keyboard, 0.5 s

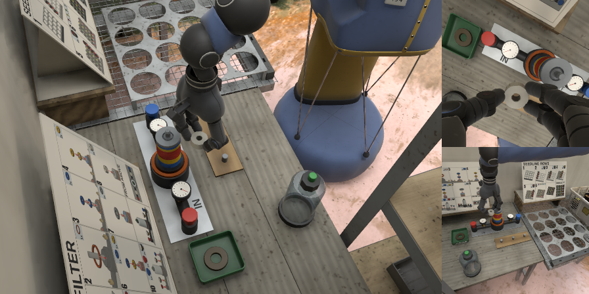R 5 766 548, 1 100 0, -69 1 73, 27, tips 0 -26 176, 15 23 178, -15 23 177. Base. Camera 981, 6 82 56, 100 -7 0

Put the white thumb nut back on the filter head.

> a66 r7 w28 q17 x15
